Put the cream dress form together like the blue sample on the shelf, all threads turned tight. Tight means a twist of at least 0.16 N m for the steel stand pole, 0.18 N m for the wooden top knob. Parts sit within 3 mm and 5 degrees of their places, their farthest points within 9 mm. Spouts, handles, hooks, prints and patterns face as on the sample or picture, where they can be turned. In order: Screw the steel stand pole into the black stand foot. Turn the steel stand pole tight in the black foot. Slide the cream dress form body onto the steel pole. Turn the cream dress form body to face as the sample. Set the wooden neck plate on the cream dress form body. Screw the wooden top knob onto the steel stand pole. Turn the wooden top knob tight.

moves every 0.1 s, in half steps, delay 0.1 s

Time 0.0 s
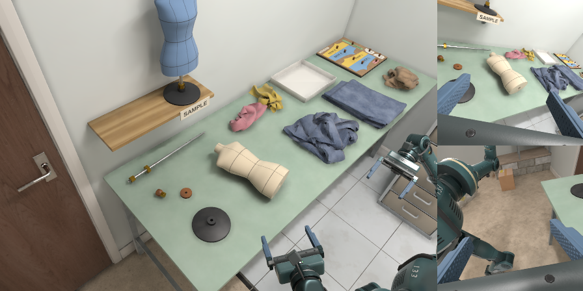C547 R652731417435539435428497570110e738761433 L549698356488529595597483517110e548754282

hold
B501501498
B505505495
B511510489
B517515483
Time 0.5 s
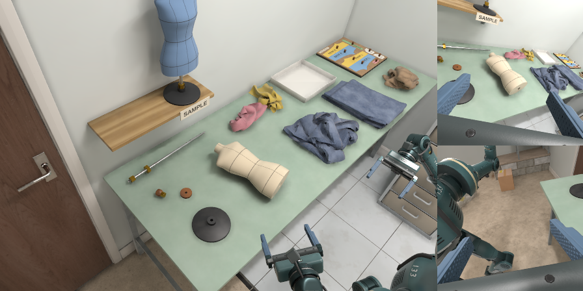C547 R652731418434539435429497570110e738761433 L548698358489528595597483516110e547754283

B523520478
B528524473
B532528469
B535531465
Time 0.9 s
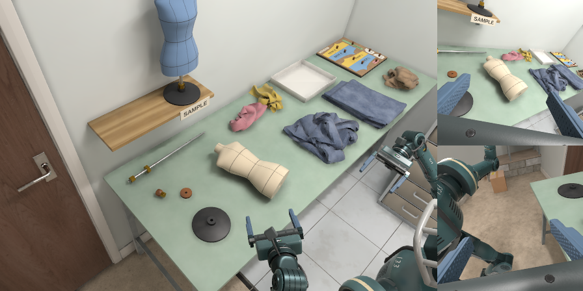C547 R646731425430539440434497575110e734761434 L539698372496529596598483509110e534754296

B538533463
B540534460
B541536459
B542536458
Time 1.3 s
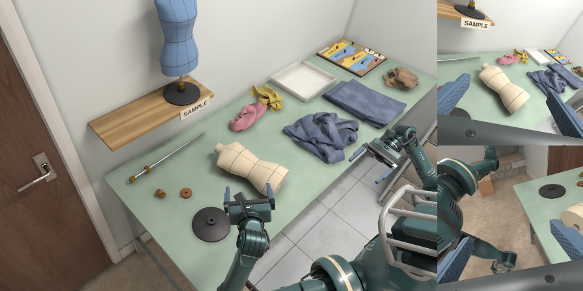C547 R637731439423539449444497583110e724761436 L524698400508529595599483497110e507754328

B542536459
B541535460
B539534461
B537532464
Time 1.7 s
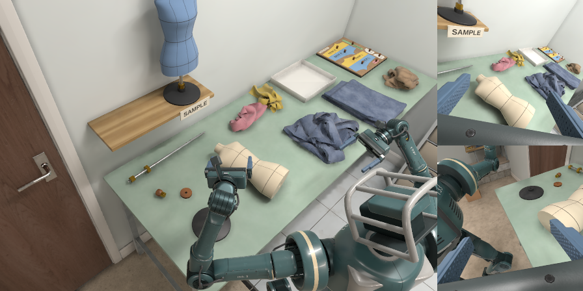C547 R631731451418539458453497588110e718761439 L514698424518529594598483486110e493754351

B533529467
B529525471
B524521476
B519517481
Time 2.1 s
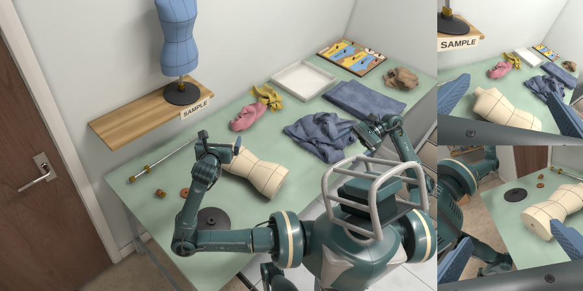C547 R626731463414539466462497593110e711761443 L508698449527529592596483477110e477754382

B514512486
B508507491
hold
hold
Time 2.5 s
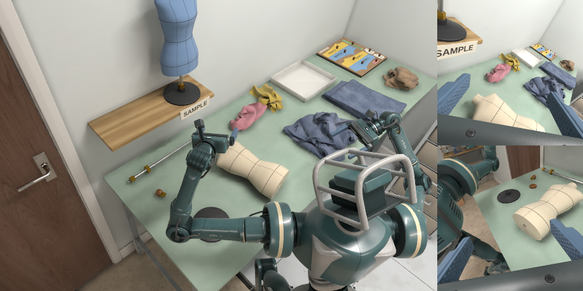C547 R625731467413539469465497594110e710761444 L506698456530529591595483474110e474754389

hold
hold
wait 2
R500498500 L500498500
R500494500e500494500 L500494500e500492500
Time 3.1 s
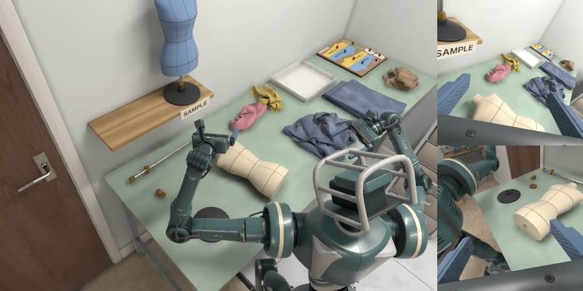C547 R626731467413539469465497594110e710761444 L507698455530529591595483474110e474754389

R500484500e500484500 L500484500e500484500
R500472500e500472500 L500472500e500472500
R500462500e500462500 L500462500e500462500
R500454500e498456501 L500454500e499452498
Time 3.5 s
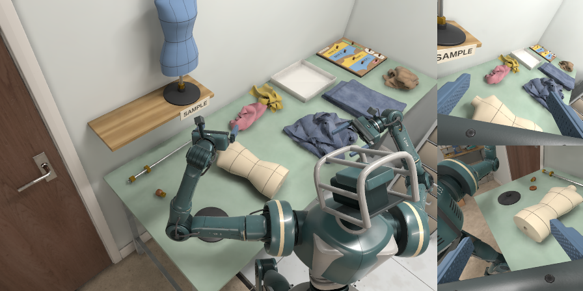C547 R626726467413539469465497594110e710758444 L507693455530528591595483474110e474751389

R500446500e498450504 L500446500e498444497
R500452500e499454503 L500452500e499452498
R500460500e500460500 L500460500e500460500
R500462500e502460499 L500462500e500462500
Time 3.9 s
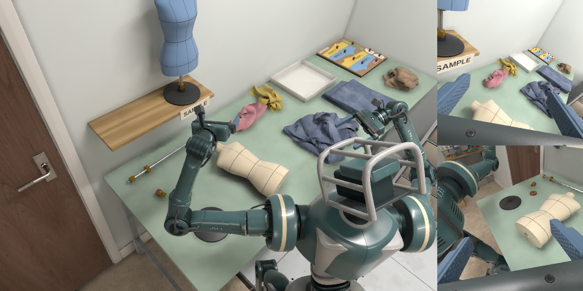C547 R626715467413539469465497594110e710746444 L507682455530529591595483474110e474738388

R500462500e500462500 L500462500e500462500
R500462500e500464500 L500462500e500464500
R500462500e500464500 L500462500e500464500
R500462500e500462500 L500462500e500462500
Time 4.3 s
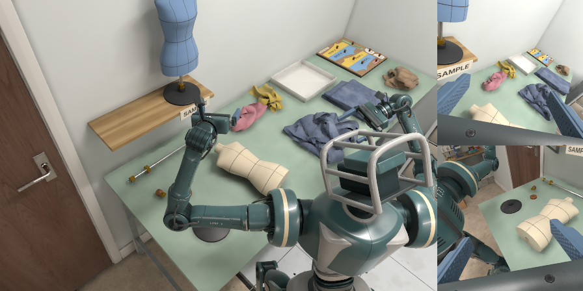C547 R625708467413539469465497594110e710740444 L507675455530529591595483474110e474732388

R500464500e500462500 L500464500e500464500
R500464500e500462500 L500464500e500464500
R500464500e500464500 L500464500e500464500
R500466500e501466497 L500466500e501466502
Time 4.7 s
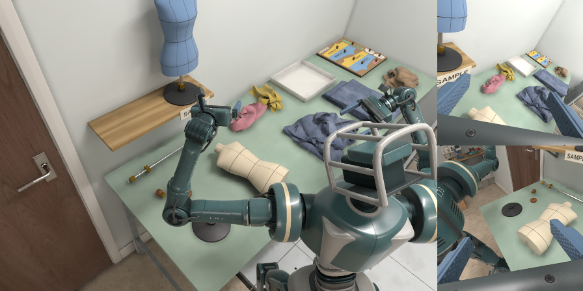C547 R625700467413539469465497594110e710732444 L507667455530529591595483474110e474724388

R500460500e500460500 L500460500e501460502
R500458500e500458500 L500458500e500458500
R500458500e500460500 L500458500e500458500
R500462500e500460500 L500462500e500462500
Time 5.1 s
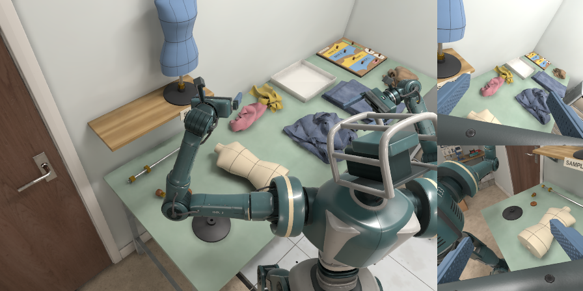C547 R626691467413539469465497594110e710724444 L507659455530529591595483474110e474716389

R500462500e500462500 L500462500e500462500
R500462500e500462500 L500464500e500464500
R500462500e500462500 L500462500e501464502
R500464500e501462497 L500464500e501464502
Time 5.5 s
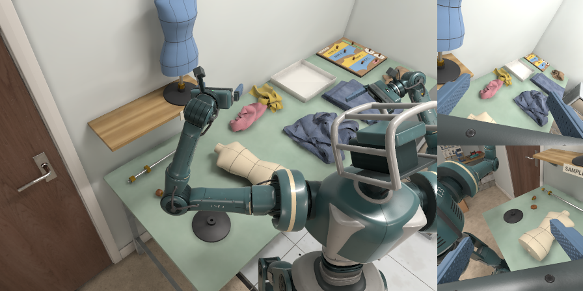C547 R626682467413539469465497594110e710713444 L507649455530529591595483474110e474705389

R500470500e504464495 L500468500e502470503
R500480500e502474496 L500478500e502480503
R500490500
hold
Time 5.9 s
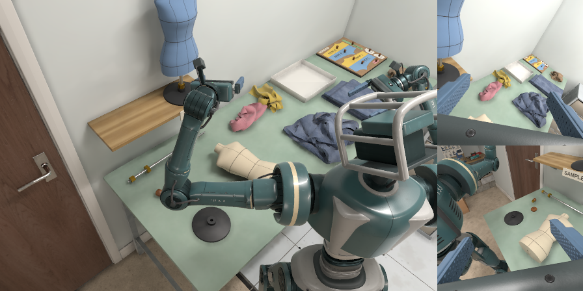C547 R626678467413539469465497594110e710708444 L507645455530528591595483474110e474701389

hold
hold
hold
L498512501499500503500
L497530502498498508460
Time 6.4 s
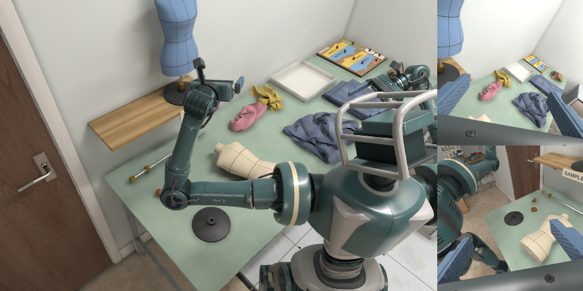C547 R626678467413539469465497594110e710708444 L507645455530529591595483474110e474702389

L493558504494498513460
L490580506490496519460
L484604509487496526460
L483620510487496529460
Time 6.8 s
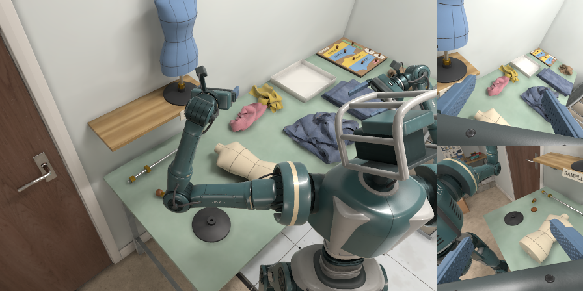C547 R626678467413539469465497594110e710708444 L505656456526535590597491476090e476709391

L481626511485498530460e532584488
L481626511483498531460e532574463
L478626510483498531460e534570455
L478626510482500529467e539568456
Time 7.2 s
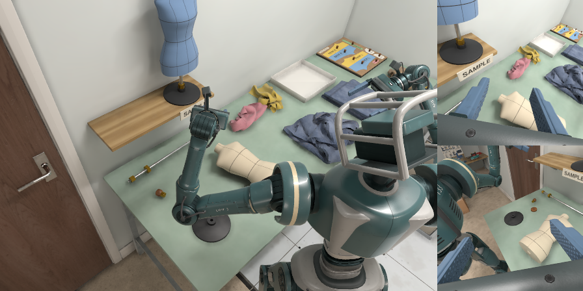C547 R625678467413539469465497594110e710708444 L501682459515548586597510478054e482727389

L476626514481500527500
L475624517482500529500
L472622519482500529500
L467620519479502528500
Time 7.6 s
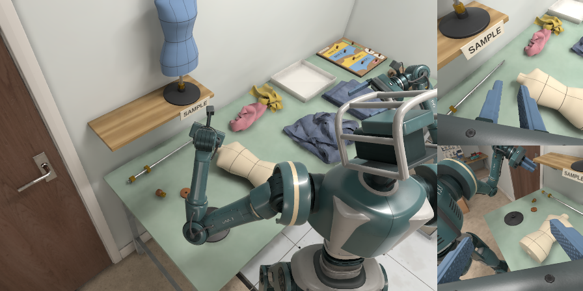C547 R626678467413539469465497594110e710708444 L496709462503561579593527476021e491740379

L462618522478502526500
L460616526480502525500
L454612532480504525500
L449608536477504525500
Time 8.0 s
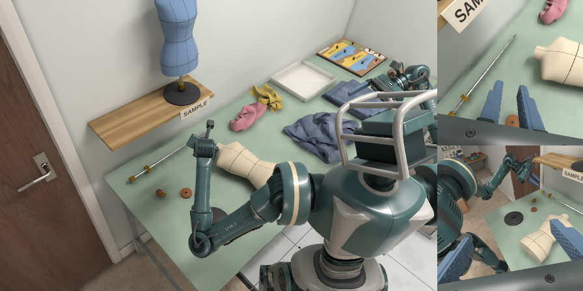C547 R626678467413539469465497594110e710708444 L487737467489572568585542468021e495743370

L443602540477504525500
L437596546477504525500
L431588552476504523500e474478550
L425580558475504521500e475478568
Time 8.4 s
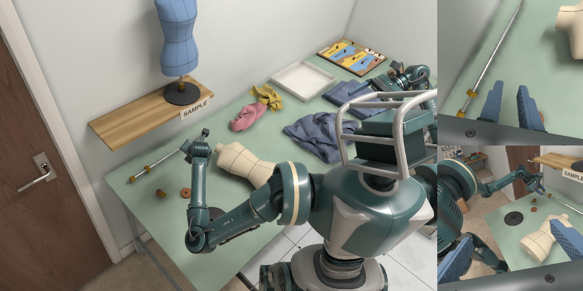C547 R626678467413539469465497594110e710708444 L477757475479579557576550459021e492740373

L420574561475504521500e479476579
L418566562477506520500e490480589
L421560560478506518500e503490593
L428556556481504516500e515496593
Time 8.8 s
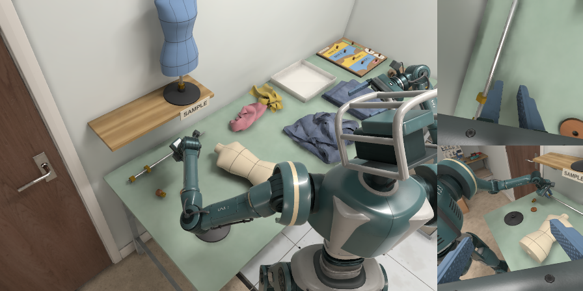C547 R626677467413539469465497594110e710708444 L460774487468584543566552446021e488736389

L442550548488502512500
L458542539492500507500
L473530525e508488542
L486516515e498486520
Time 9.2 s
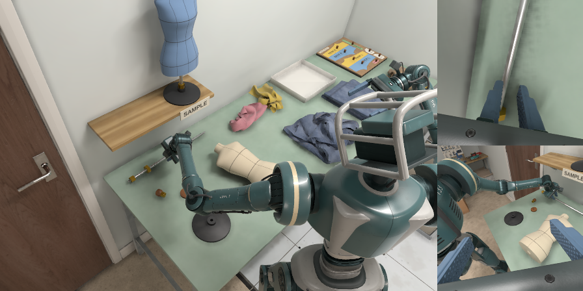C547 R625678467413539469465497594110e710708444 L448786496462586534560551439021e492735406

L491504505
L497500502502500499500
hold
hold
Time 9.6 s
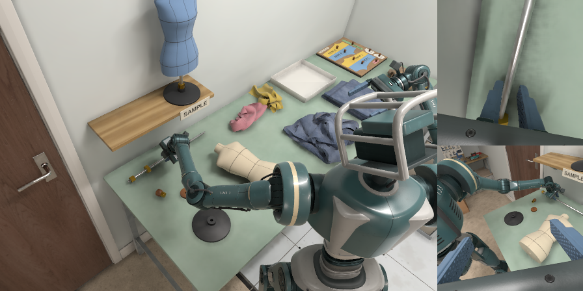C547 R626678467413539469465497594110e710708444 L446788498461586534560551439021e492734408

L500502504
L500508507
L496514509501500502500
L494516510
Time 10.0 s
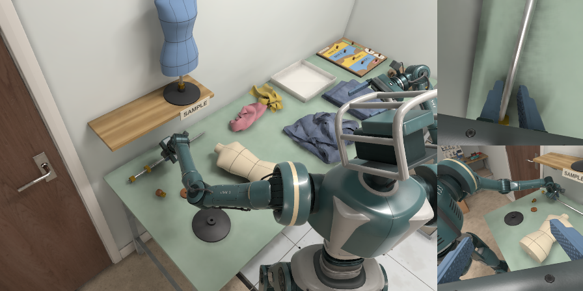C547 R626678467413539469465497594110e710708444 L446789499462586534560551439021e492734410

L493520511
L493522511502502499500
L492520509e504494519
L492516507e500490516
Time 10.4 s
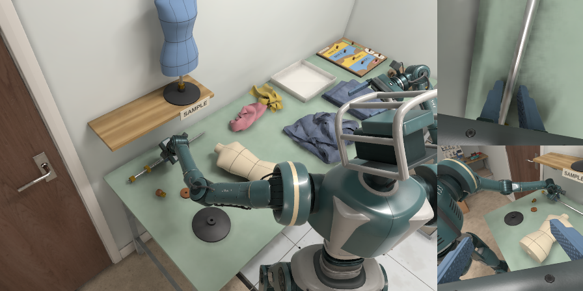C547 R626678467413539469465497594110e710708444 L444793501461585535560552439021e494734413

L494510506
L495508503
hold
L500502500
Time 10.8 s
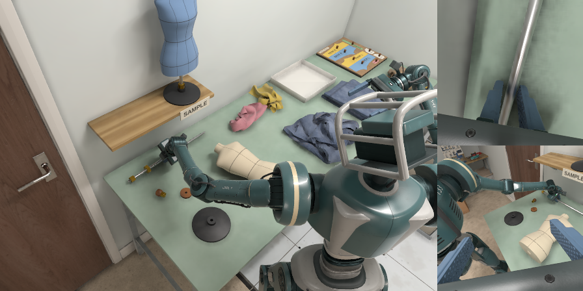C547 R626678467413539469465497594110e710708444 L443796502462585535560552439021e495733416

hold
L500500500500498500478
L500500500
L500500500500500500500
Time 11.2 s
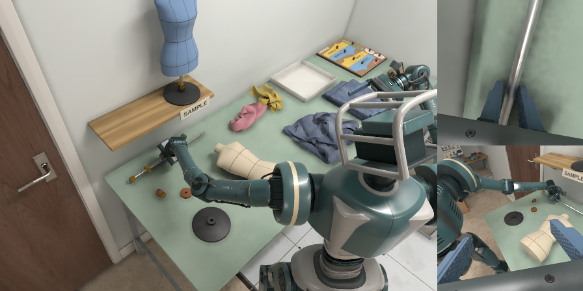C547 R626678467413539469465497594110e710708444 L443796502461585535560552439014e495733416

hold
hold
hold
L503490498
L508480493
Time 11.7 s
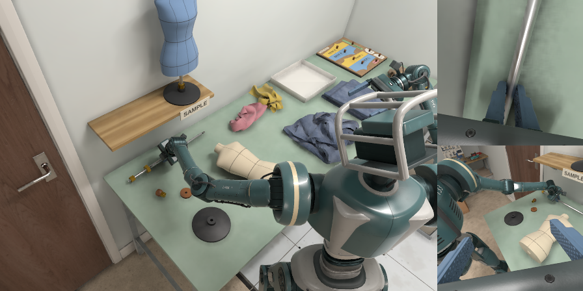C547 R626678467413539469465497594110e710708444 L443796502461585535560552439013e495733416

L515468482
L524462470
L538462457
L548466447
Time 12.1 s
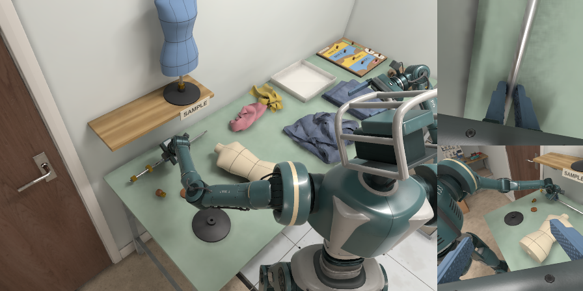C547 R625678467413539469465497594110e710708444 L448789496461585535560552439013e489732405

L557472439
L561474437499502498500e474480427
L565468444500504493500e474472436
L568458454503508485500e473460442
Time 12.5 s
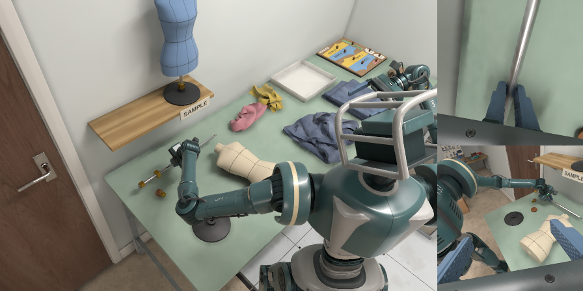C547 R625678467413539469465497594110e710708444 L461783484464586536560551438013e483728389

L574444464504514475500
L582434473504518467500
L589426483506520462500e487468466
L596424486506522459500e499494470
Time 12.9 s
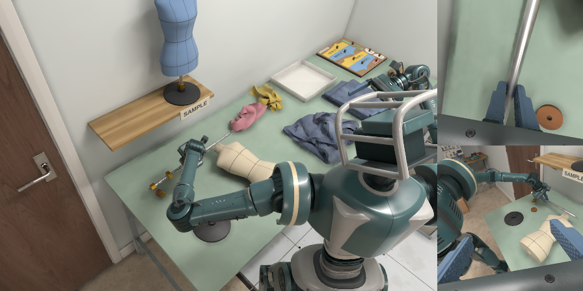C547 R625678467413539469465497594110e710708444 L478771478488590542562540433013e478718380

L600426486507524457500
L606432483507524457500
L610440482507524457500
L610446482508522458500
